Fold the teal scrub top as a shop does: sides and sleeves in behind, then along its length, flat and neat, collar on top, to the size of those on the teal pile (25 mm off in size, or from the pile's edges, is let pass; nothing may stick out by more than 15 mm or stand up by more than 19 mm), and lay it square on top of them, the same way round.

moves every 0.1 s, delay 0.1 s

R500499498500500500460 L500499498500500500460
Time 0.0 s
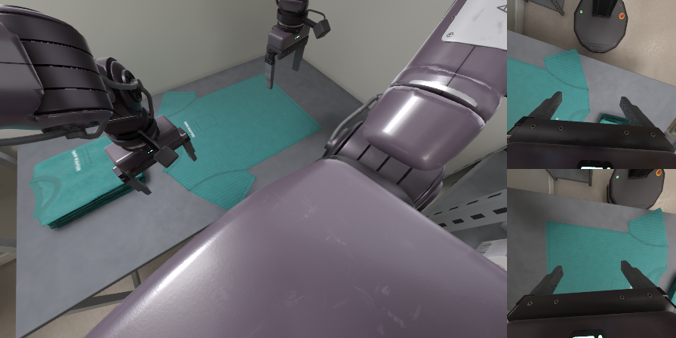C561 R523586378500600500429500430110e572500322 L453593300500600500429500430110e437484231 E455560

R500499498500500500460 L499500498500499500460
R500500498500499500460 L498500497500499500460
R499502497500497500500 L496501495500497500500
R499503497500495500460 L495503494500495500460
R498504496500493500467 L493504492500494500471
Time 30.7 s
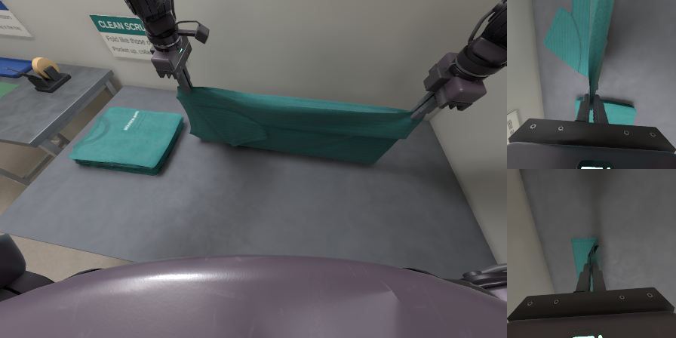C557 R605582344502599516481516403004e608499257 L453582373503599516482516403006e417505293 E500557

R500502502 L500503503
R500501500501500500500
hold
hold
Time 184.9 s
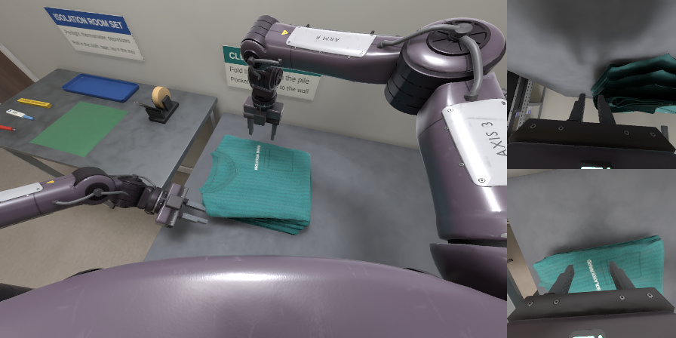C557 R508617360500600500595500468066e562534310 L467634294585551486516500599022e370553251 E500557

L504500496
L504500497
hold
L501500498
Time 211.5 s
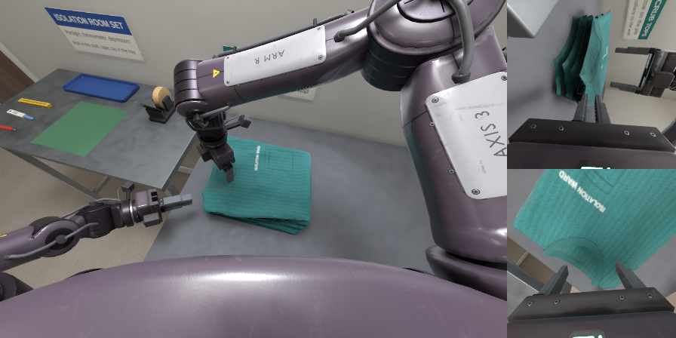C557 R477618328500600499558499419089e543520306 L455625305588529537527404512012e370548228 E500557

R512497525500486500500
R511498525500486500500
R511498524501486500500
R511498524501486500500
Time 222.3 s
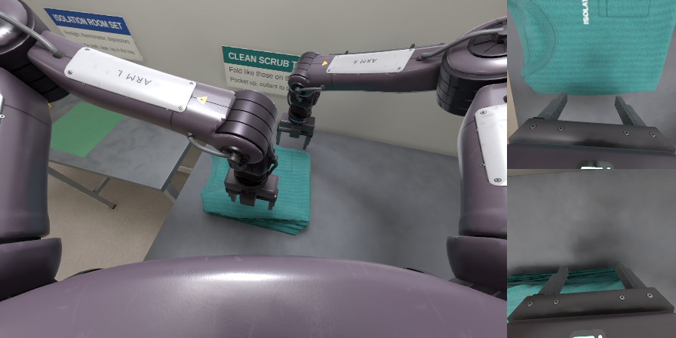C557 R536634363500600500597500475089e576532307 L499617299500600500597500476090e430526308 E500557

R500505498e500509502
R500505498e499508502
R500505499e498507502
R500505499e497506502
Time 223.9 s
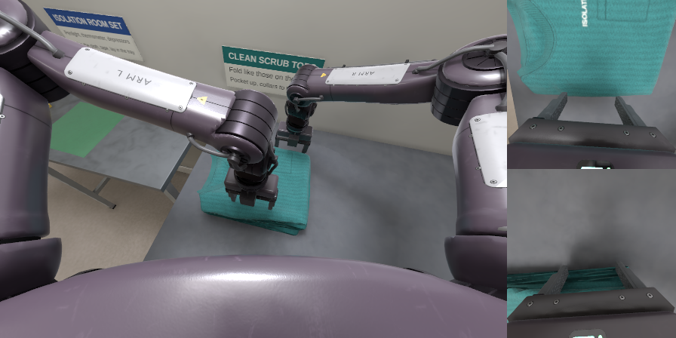C557 R535640359500600500597500475089e579536307 L499617299500600500597500476090e430526308 E500557

R498499494
R498499496500500500500
hold
hold
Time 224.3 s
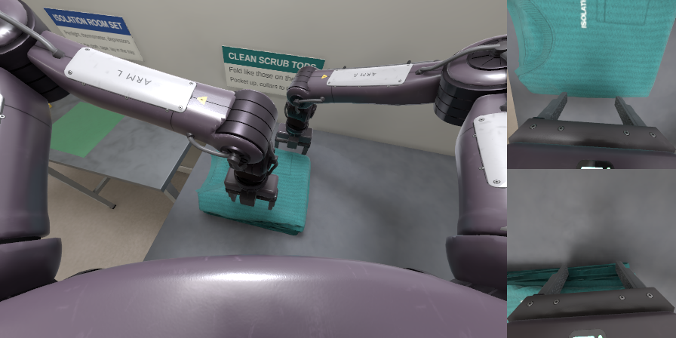C557 R535640357500600500597500475089e579536307 L499617299500600500597500476090e430526308 E500557

hold
R500499500
R500497501 L498500499500501500500e501492497
R500494503 L497500499500502500500e500489496
R499490504 L496499500500502500500e499491496
R498486503 L495499500500502500500e496494497
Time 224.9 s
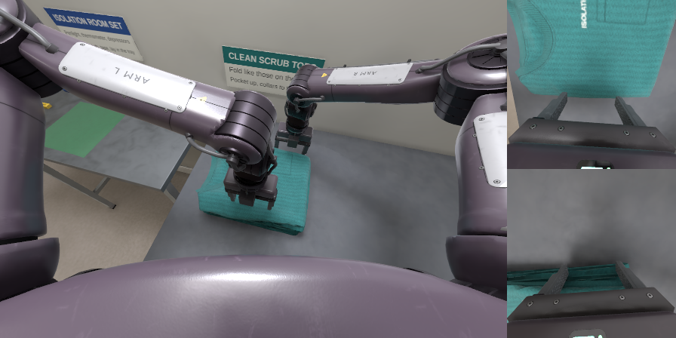C557 R535639358500600500597500475089e579536307 L499617299500600500597500475090e430523307 E500557

R497482502 L495500500500502500500e497493497
R495479501 L494501500500502500500e497492496
R494478501 L493501500500503500500e496493496
R492481501 L492501501500503500500e494497497
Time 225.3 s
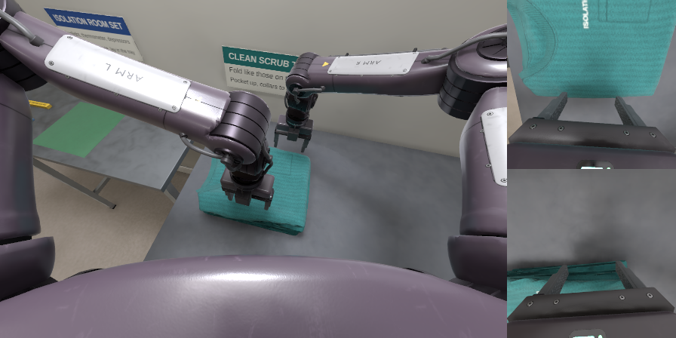C557 R533632359500600500597500475089e578532307 L497617299500600500596500472090e429520305 E500557

R488486501 L493501501500503500500
R482489502 L492502501500503500500
R477490503 L492502501501503500500
R472492502 L491503501501502500500
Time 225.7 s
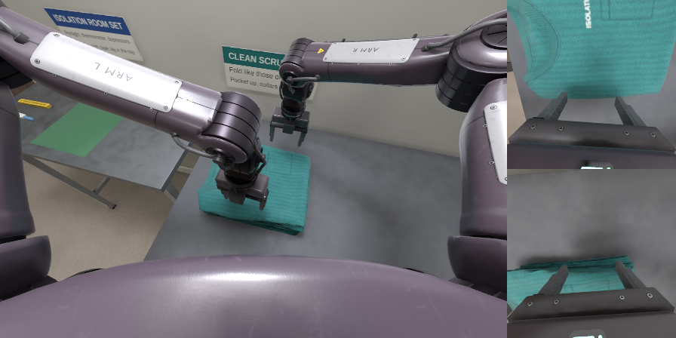C557 R528625360500600500597500475089e574530307 L493618300500600500595500467090e426519304 E500557

R469493501 L491504501500502500500
R467495501 L492505501500503500500
R467497502 L492505501500503500500
R469498502 L494506500500503500500
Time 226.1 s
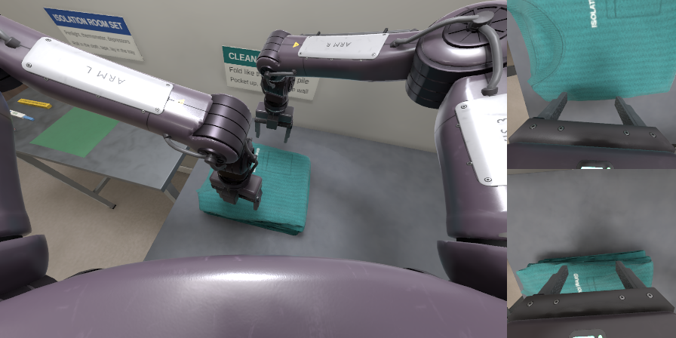C557 R515622362500600500597500475089e563530309 L490620301500600500593500464090e423520304 E500557

R470499502 L496506500500502500500
R471501501 L497506500500502500500
R473501501 L498505499500502500500
R476502501 L499505499500502500500
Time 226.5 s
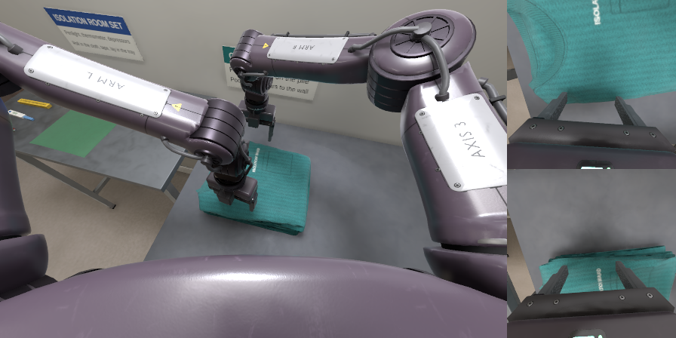C557 R503622363500600500597500475089e550532310 L488623301500600500592500461090e422521304 E500557

R481503501 L500506499500502500500
R486504500 L501506499
R490504500 L501505499501501500500
R494507499 L500504499501501500500
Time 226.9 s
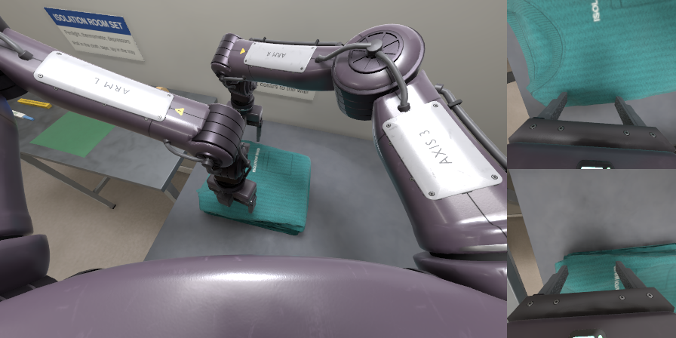C557 R493624364501600500597499475089e540535309 L487625302500600500591500458090e422523305 E500557

R497510499 L500503499
R499508499 L501502499
R500506499 L501502499
R501506498 L501505499
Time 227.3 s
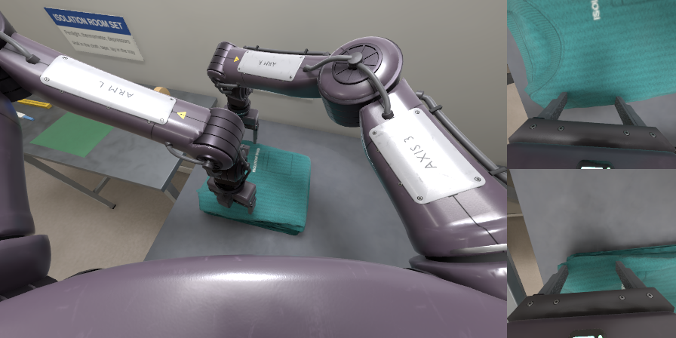C557 R490628365500600500597500475089e537538309 L487627302500600500590500457090e422524305 E500557

R501507498 L501508499e500511504
R501507498 L501508499
R501507498 L501506499
R501506498 L500506499
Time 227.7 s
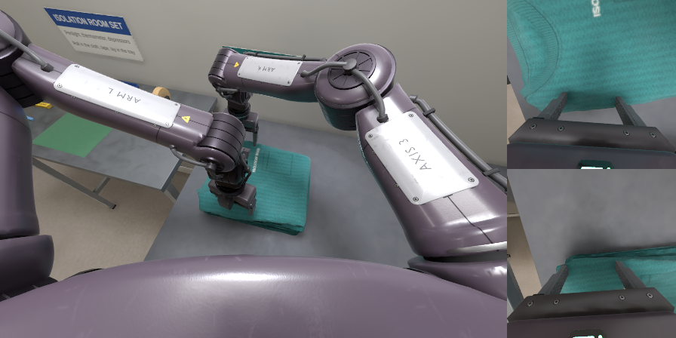C557 R490631365500600500597500475089e537540309 L487631302500600500590500457090e422527306 E500557

R501505499 L500505499
R501504498 L501504498
R501503498 L501504499
R502503499 L501504499
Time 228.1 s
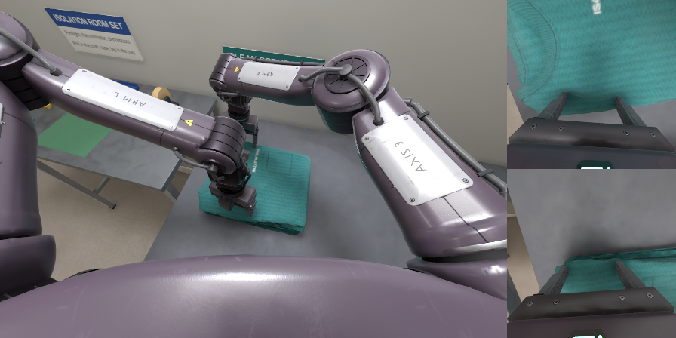C557 R490633365500600500597500475089e536542309 L487633302500600501590500457090e423528307 E500557

L501503499
R501502498
hold
hold
hold
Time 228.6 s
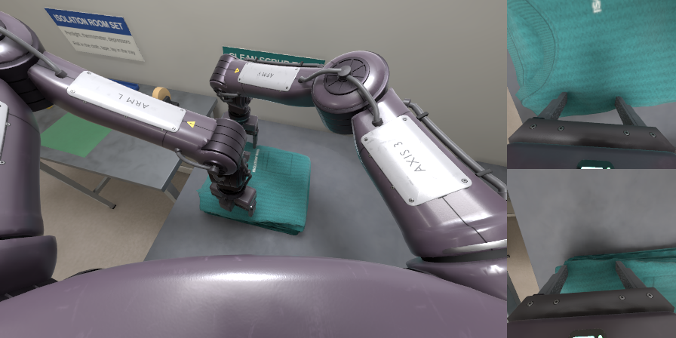C557 R490634365500600500597500475089e536542309 L487634302500600501590501457090e423529307 E500557

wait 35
R501499498500500500484 L500499499499499500490
R502495498 L500496499499498500490
R502490498 L501492499500497500490
R503485498 L502488498500496500500
R506483496 L503485497500496500500
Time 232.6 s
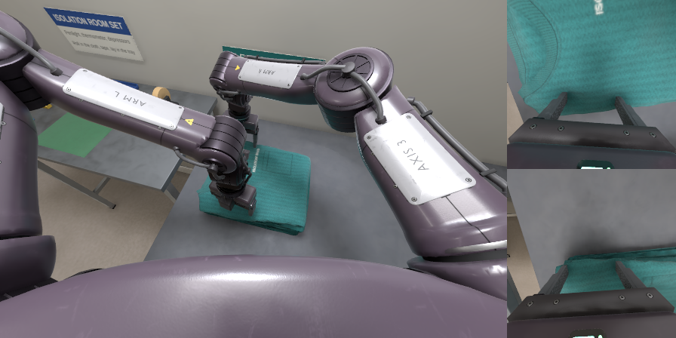C557 R490632364500600500597500475083e537541309 L487632302500600500591500459090e423528306 E500557

R511484494 L506485497500496500490
R520487492 L514487494500496500482
R528490490e531486502 L521490492500496500500
R532494488 L524494492500495500500
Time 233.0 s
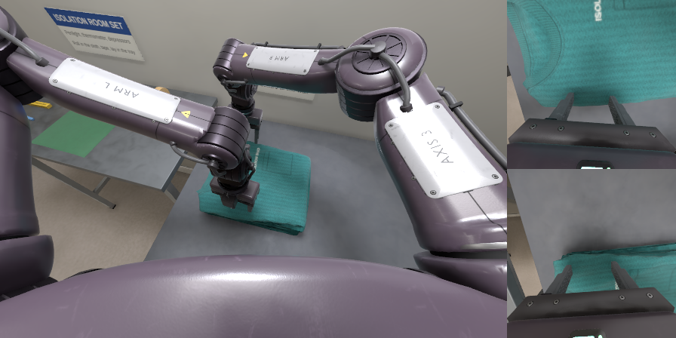C557 R493626363500600500597500475073e545535310 L489626301500600500594500465066e424525306 E500557

R531498488 L525497492500495500500
R530500488499501500500 L525499491500496500500e526500505
R530500488 L524500491499496500500e526500504
R529499489 L524500492500496500500
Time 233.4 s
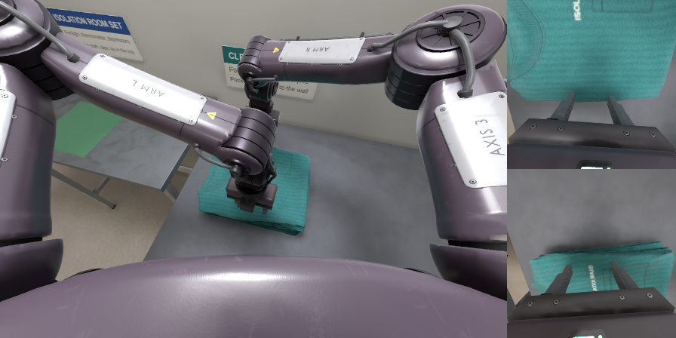C557 R506624359500600500597500474073e560530310 L499624297500600500596500471062e434525308 E500557

R527500489500500500500 L522500493500496500500
R524503490 L519502494500496500500
R520505492 L516505495500497499500
R516508494 L512508495500498499500
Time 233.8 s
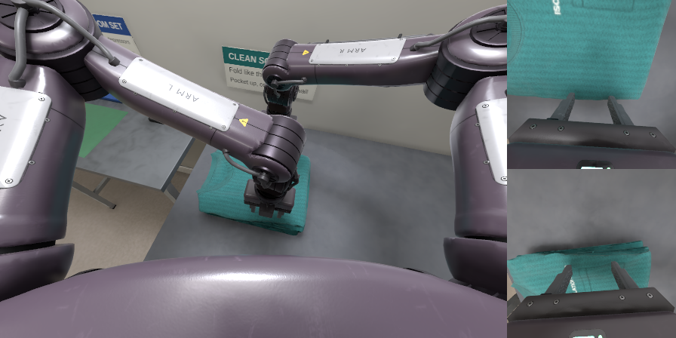C557 R519625354500600500596500474073e572530308 L510625294499600499598500478062e444526309 E500557

R512510495 L509509496
R508508496 L506507498
R505505497 L503505498
R502506498 L501506498
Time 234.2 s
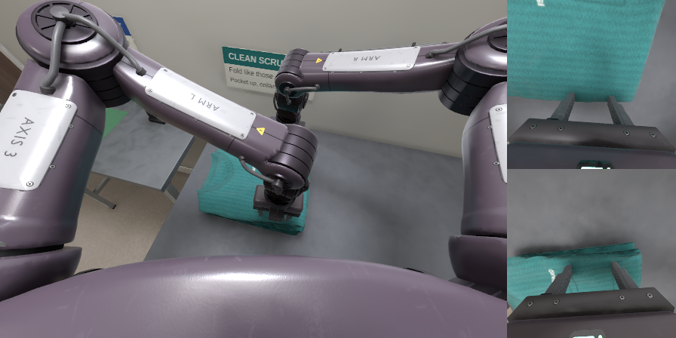C557 R525628352500600500596500474073e578531307 L515628293500600499598500480062e449529310 E500557

R500508498 L500508498
R500509498 L500508499
R500508499 L500507499
R500506499 L499507499
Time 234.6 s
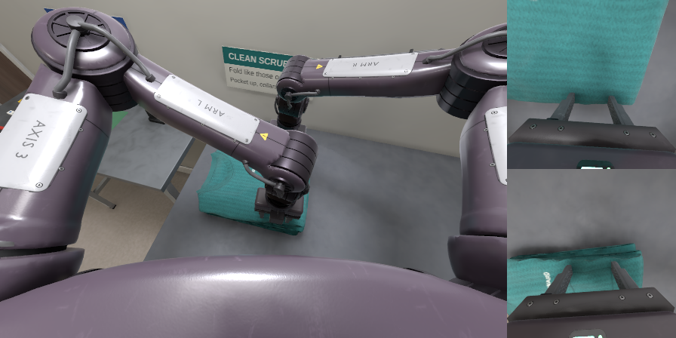C557 R526632351500600500597500474073e578533307 L515632293500600499598500480062e451531310 E500557

R499505499 L499506499
R499505499 L499505499
R500504499 L499504499
R500504499 L499504499
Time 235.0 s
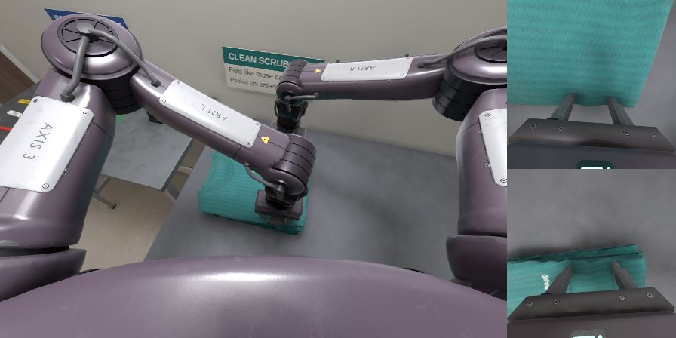C557 R526634352500600500596500474073e578534308 L516634293500600499598500480062e451533311 E500557

hold
R499504499
hold
R500504499
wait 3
R500503499500500500537 L499501499500500500540
R500502499 L499497499500500500540
